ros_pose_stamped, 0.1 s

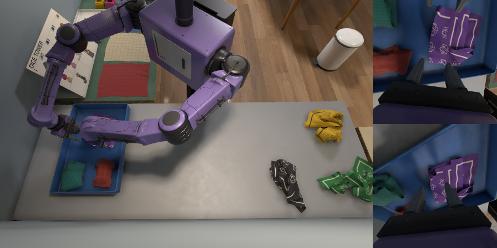R 603 -211 875, -16 13 -98, -89 -44 9, 48. L 541 -87 884, 1 -24 -97, -90 -42 9, 51. Base. Camera 526 426 1757, -31 -28 -91, -65 76 -1
right_pose: {position: {x: 0.6029, y: -0.2108, z: 0.8754}, orientation: {x: -0.844, y: 0.527, z: 0.104, w: 0.013}}
right_gripper: {position: 0.0485}
left_pose: {position: {x: 0.5414, y: -0.0866, z: 0.8840}, orientation: {x: 0.840, y: -0.529, z: 0.068, w: 0.098}}
left_gripper: {position: 0.0509}
base: {forward: 0.0000, left: 0.0000, turn_left: 0.000}

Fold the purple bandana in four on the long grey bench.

right_pose: {position: {x: 0.6031, y: -0.2110, z: 0.8623}, orientation: {x: -0.843, y: 0.528, z: 0.103, w: 0.015}}
left_pose: {position: {x: 0.5477, y: -0.0951, z: 0.8620}, orientation: {x: 0.840, y: -0.529, z: 0.073, w: 0.096}}
